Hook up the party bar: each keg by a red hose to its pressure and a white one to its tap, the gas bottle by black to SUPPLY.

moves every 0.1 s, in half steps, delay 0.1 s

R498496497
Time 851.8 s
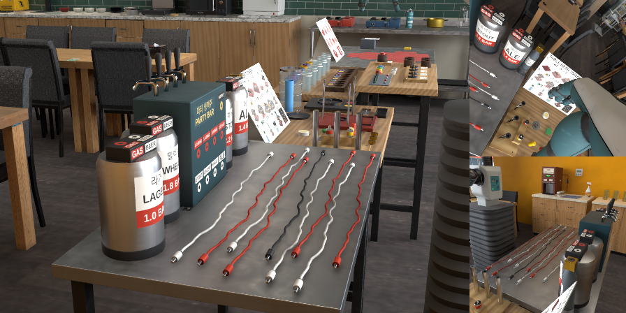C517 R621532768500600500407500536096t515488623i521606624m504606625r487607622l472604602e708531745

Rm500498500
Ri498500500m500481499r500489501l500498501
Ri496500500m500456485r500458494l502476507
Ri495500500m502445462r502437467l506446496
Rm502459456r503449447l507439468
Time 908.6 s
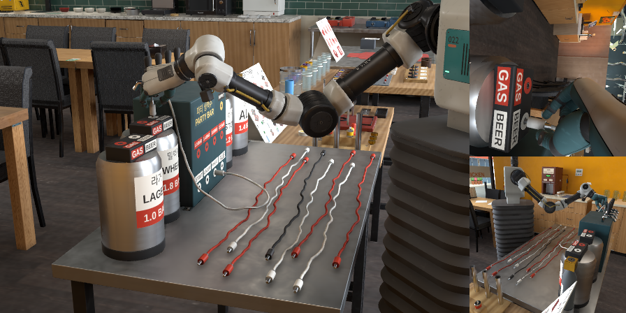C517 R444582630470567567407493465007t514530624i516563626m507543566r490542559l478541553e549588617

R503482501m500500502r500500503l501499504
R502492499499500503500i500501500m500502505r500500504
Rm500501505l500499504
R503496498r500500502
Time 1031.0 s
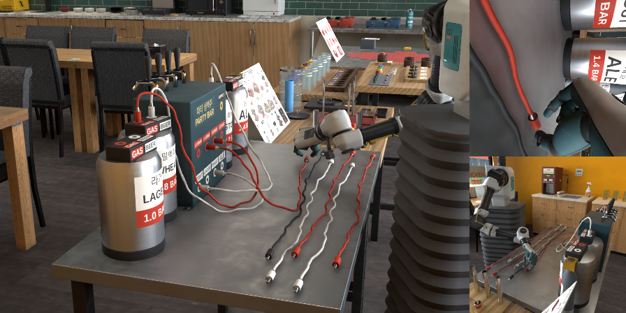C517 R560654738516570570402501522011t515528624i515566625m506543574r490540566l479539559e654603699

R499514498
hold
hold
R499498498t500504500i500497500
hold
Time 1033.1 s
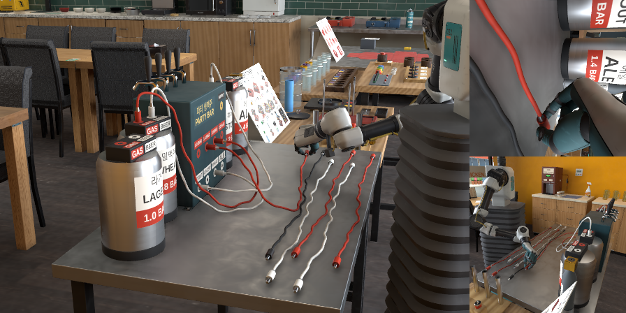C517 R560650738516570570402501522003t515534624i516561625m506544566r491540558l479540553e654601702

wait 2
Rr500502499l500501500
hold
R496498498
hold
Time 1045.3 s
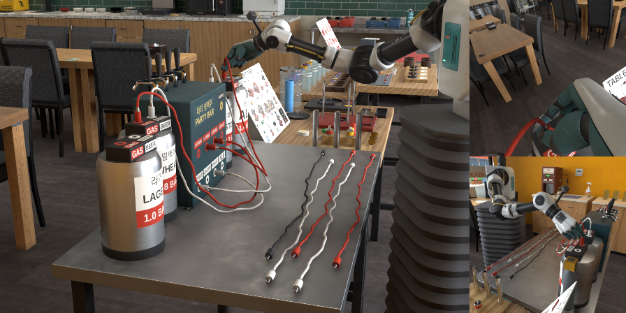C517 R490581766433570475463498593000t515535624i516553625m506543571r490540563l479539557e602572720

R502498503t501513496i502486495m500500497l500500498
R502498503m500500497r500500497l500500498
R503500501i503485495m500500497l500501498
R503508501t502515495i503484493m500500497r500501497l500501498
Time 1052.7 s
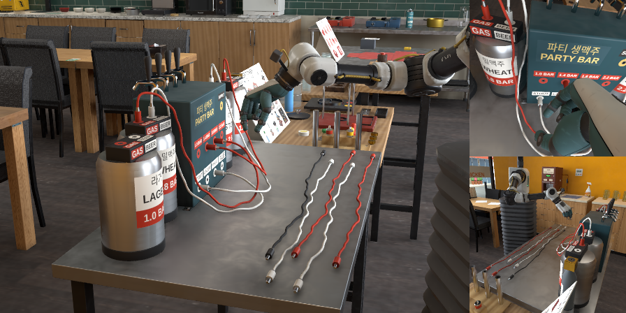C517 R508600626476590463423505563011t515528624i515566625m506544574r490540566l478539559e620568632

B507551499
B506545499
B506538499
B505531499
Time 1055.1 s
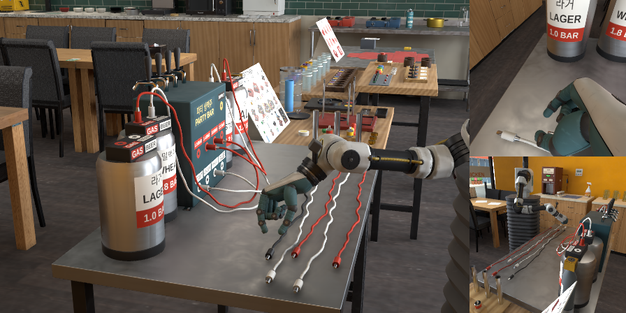C517 R519642551482580443405501532011t515528624i515566625m506544574r490540566l478539559e632606571

R508540476501498504500
R502518489501498502500
R501504497
hold
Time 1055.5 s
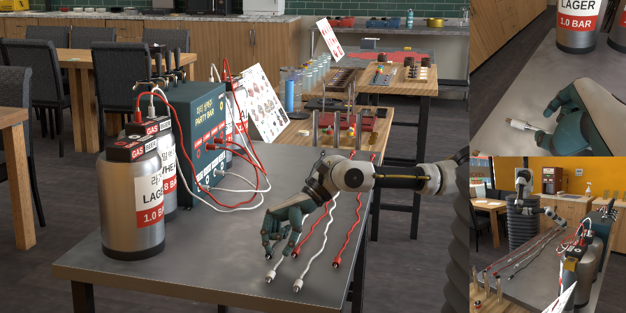C517 R519647548481580443405500531011t515528624i515566625m506544574r490540566l478539559e633609565

hold
R495500482
R488506465
R483516453500502500500
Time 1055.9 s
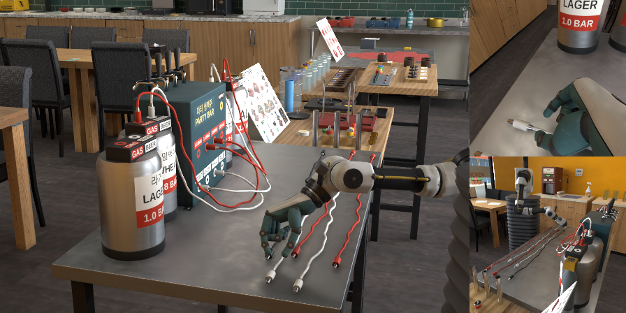C517 R518648544481580443405500531011t515528624i515566625m506544574r490540566l478539559e632611561

R483522453
R488524465
R492520481
R497518492
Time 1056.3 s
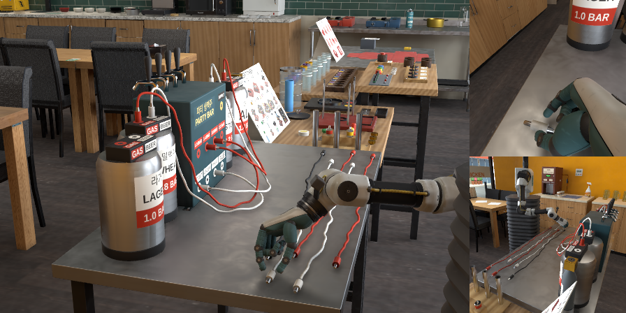C517 R515653537481580443405500532011t515528624i515566625m506544574r490540566l478539559e629614551

R501516497
hold
R501500497
Rt499504500i500496500
hold
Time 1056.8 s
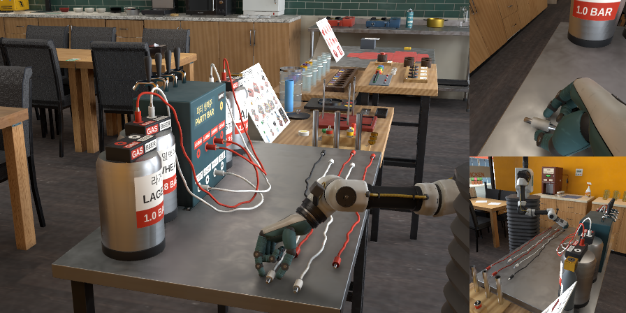C517 R515655537481580443405500532011t516529624i515566625m506544574r490540566l478539559e628614550

Ri500496500
Rt499504500i500496500
Rt499504500i500496500
Rt499504500i501495500
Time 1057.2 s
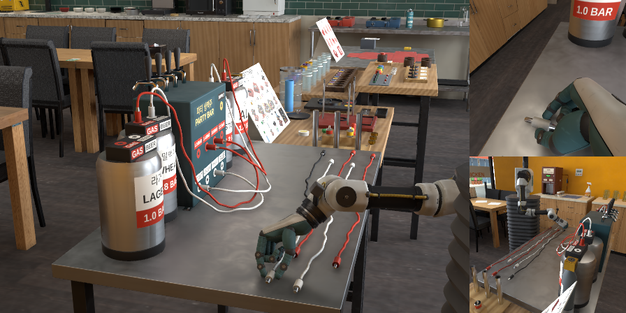C517 R515655537481580443405500532005t516532624i515561625m506544574r490540566l478539559e628614550

Rt499503499i500497499l501500500
Rt500509497i502491497m500500498r500500498l501500499
Rt500515494i502486494m500500497r500500497l501500497
Rt500516494i502485494m500500497
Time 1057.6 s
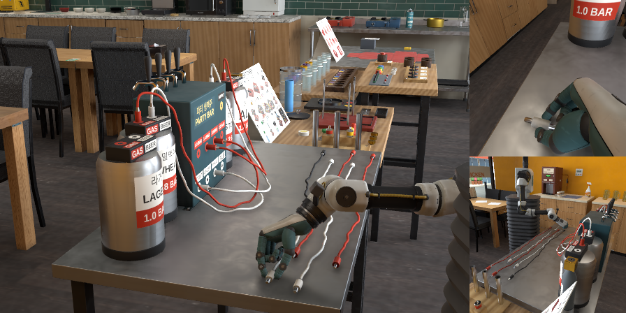C517 R515655537481580443405500532003t516533624i516559625m506544573r490540565l479539559e628615550

R502498499t500517495m500500497r500500497l501500497
R502492499t500515496i502487496m500500497r500500497
R500482500t500513496i502488496m500500497l501501498
R499470498t500507498i501493498m500500497r500500497l500500498
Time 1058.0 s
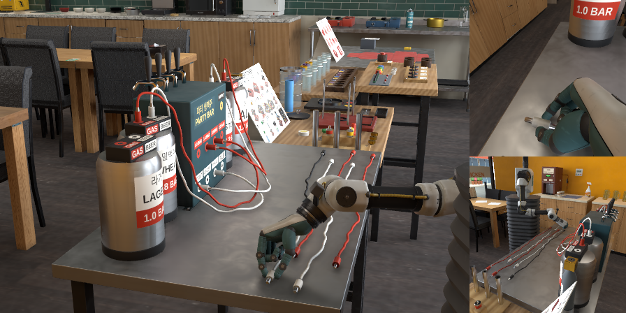C517 R516655537481580443405500532003t516534624i516559625m507544569r490540561l479539555e628614550

R501464497m500500497l500500498
R501476497i501493498m500500497r500501498l500501498
Rm500500497
R499496498t501507498l500501499
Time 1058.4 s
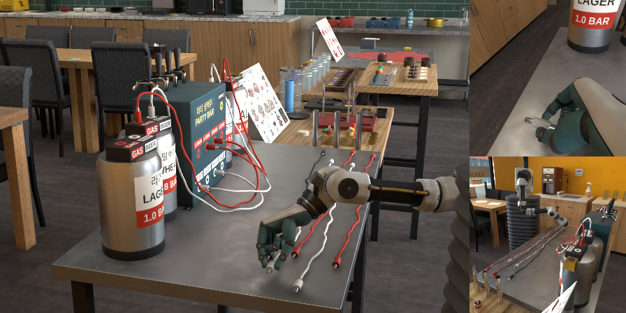C517 R515650537481580443405500532003t515534624i516560625m507544566r490541558l479540553e629614551

Rr499501499l500501499
R502494499
R500478500497502499500t501508498i501492498m500501499r500501499
R498460501492508496500r500501499
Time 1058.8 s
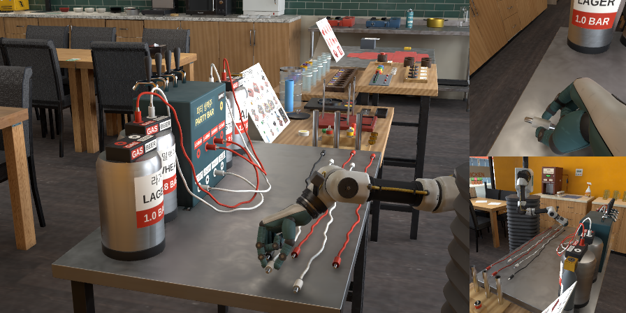C517 R515649537481580443405500532003t516534624i516560625m507544564r490542557l478541552e629614552

R490436509486520490500
R479418519479532487500m500500499r500501499
R470408527477540487500
R466404532475544488500t501509497i502490497
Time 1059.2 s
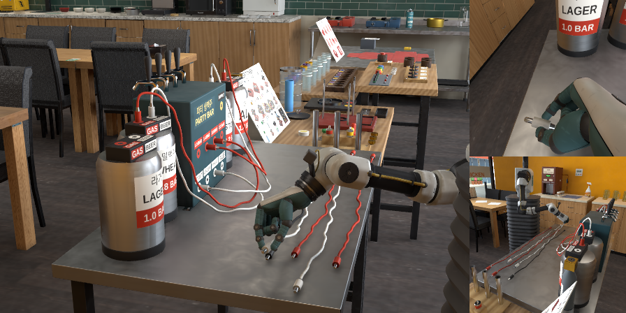C517 R512635540475574437413511548004t516534624i516560626m507545563r490543557l479541551e624612556

R465402533476546490500t501511497i502489496
R466398535477548491500t501509497i501491497l500501499
R469398536479548495500t501511497i501489496
R472396533481548496500t502513496i502487496
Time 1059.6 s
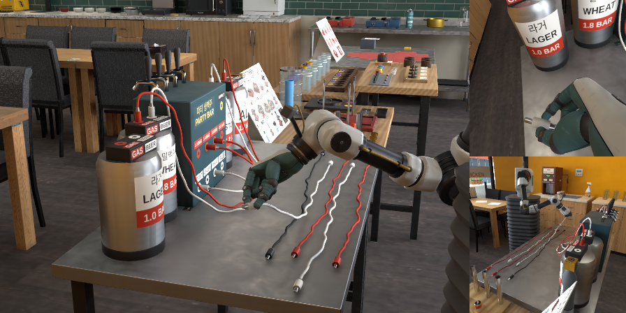C517 R504614548458565436435527571004t516534624i516559625m507545563r490543556l478542551e613609560

R477402530482544498500t502511496i502489496
R482412527484538501500t502513496i502487496
R490434521488528501500t502511497i502489496
R496456512494518502500t501508498i501492497
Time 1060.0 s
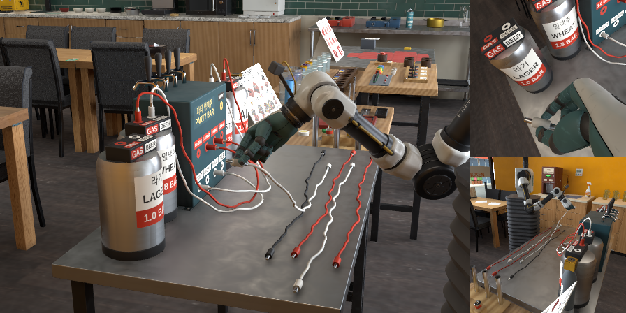C517 R499594555440557444459538583003t516534624i516559626m507545563r490543556l478542551e602606560

R498476504497510502500
hold
hold
hold
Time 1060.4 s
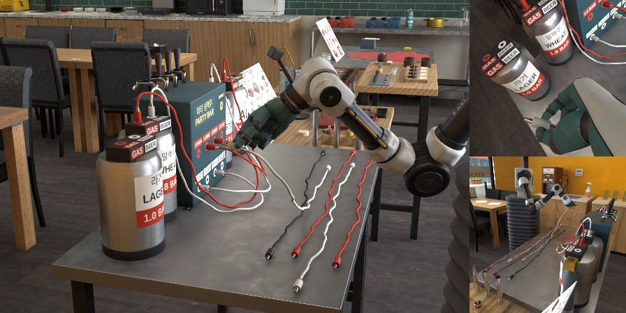C517 R498590557436556447464540584004t516533624i516559625m507545563r490543556l478542551e600605559

hold
hold
R503498498
hold
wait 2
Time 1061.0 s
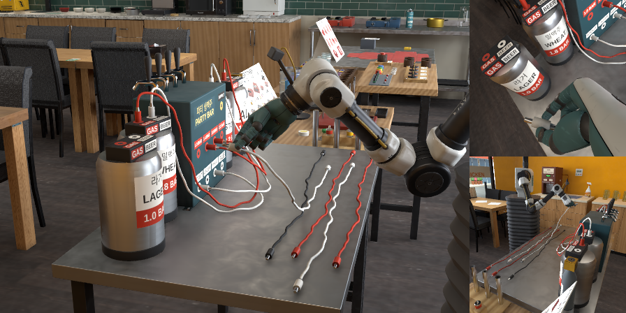C517 R498590557436556447464540584004t516533624i516559625m507545563r490543556l478542551e601606560

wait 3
B500499500
Rt502509498i501492498 B499496500
B499491500
B498486500
